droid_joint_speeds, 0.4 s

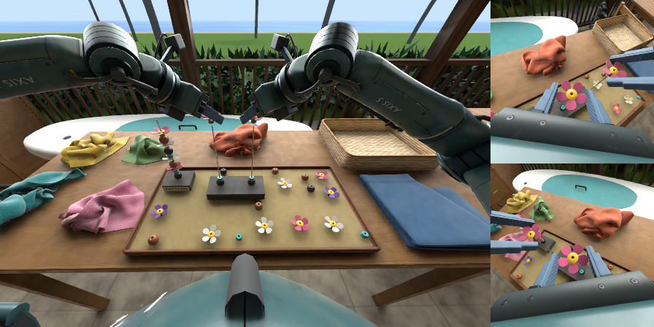R joints 87 34 -64 111 -110 75 36, 506 -23 302, 55 48 -68, 65 -76 -1, 52. L joints 116 49 -98 115 -93 52 33, 505 87 302, 56 -47 -68, -64 -77 0, 52. Torso joints 348. Base. Head 0 41. Camera 113 0 484, 75 0 -66, 0 -100 0

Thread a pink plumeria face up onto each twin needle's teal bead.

[-0.05, 0.02, -0.02, 0.04, -0.05, -0.03, 0.02, 0.55, -0.05, 0.01, -0.02, 0.03, -0.08, -0.04, 0.04, 0.55, 0.000, 0.000, 0.000, 0.000, 0.00, 0.00]
